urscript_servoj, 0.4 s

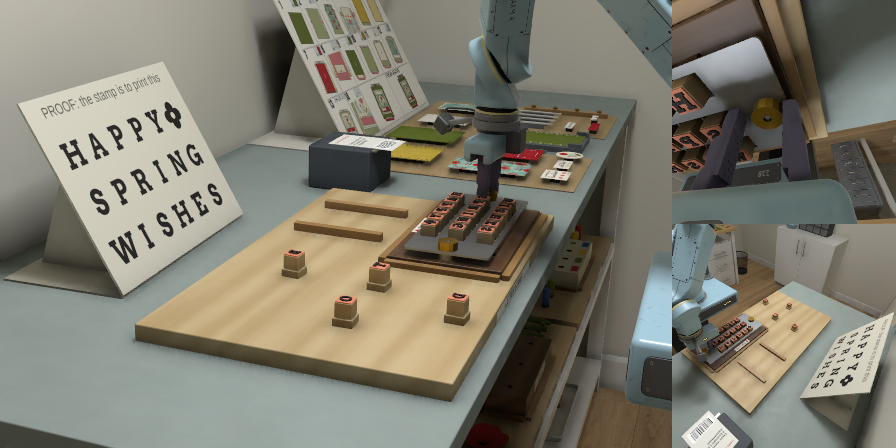R joints -11 40 -49 124 40 46 99, 427 -183 882, 0 1 -100, -11 -99 -1, 35. Torso joints 507. Camera 135 1246 1287, 34 -89 -31, -93 -36 2
servoj([-0.1834, 0.7052, -0.8618, 2.1693, 0.6918, 0.7995, 1.7240])
rq_move(133)
set_torso([0.507])

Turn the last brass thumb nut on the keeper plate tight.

servoj([-0.1001, 0.6613, -0.7398, 2.1484, 0.5940, 0.7338, 1.4146])
